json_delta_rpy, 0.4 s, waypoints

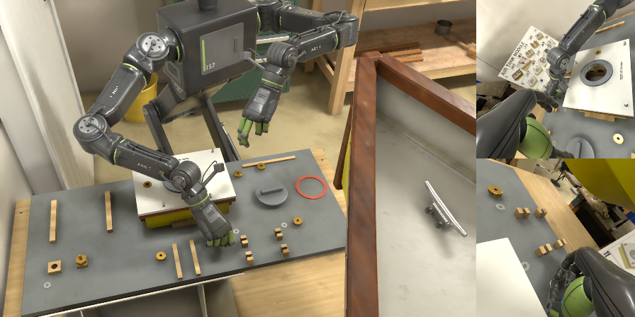R 555 -312 28, 0 0 -100, 98 18 0, 5, tips 18 32 106, 18 60 108, 6 44 66, -10 40 59, -21 40 53. L 440 -120 250, 1 0 -100, -37 93 0, 78, tips 15 0 125, 24 -93 126, 7 -93 125, -10 -40 66, -21 -39 60. Base. Camera 1205 -706 1095, -58 41 -70, 57 82 1

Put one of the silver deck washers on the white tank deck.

{"right": {"position": {"x": -30.7, "y": -21.2, "z": 78.1}, "rotation": {"roll": 0.0, "pitch": -0.1, "yaw": -3.8}, "grip": 0.02, "thumb": {"thumb_x": -0.2, "thumb_y": 2.5, "thumb_z": -1.4}, "index": {"index_x": 0.0, "index_y": -2.0, "index_z": -1.0}, "middle": {"middle_x": 0.0, "middle_y": 0.0, "middle_z": 1.0}, "ring": {"ring_x": 0.1, "ring_y": 1.7, "ring_z": 0.6}, "little": {"little_x": 0.0, "little_y": 1.0, "little_z": 0.2}}, "left": {"position": {"x": -0.5, "y": 0.3, "z": 0.3}, "rotation": {"roll": -0.1, "pitch": 0.0, "yaw": 0.0}, "thumb": {"thumb_x": 0.0, "thumb_y": -0.1, "thumb_z": 0.0}, "index": {"index_x": 0.0, "index_y": 0.0, "index_z": -0.1}, "middle": {"middle_x": 0.0, "middle_y": 0.4, "middle_z": 0.0}, "ring": {"ring_x": 0.0, "ring_y": 0.0, "ring_z": -0.1}, "little": {"little_x": 0.4, "little_y": -0.5, "little_z": -0.4}}}
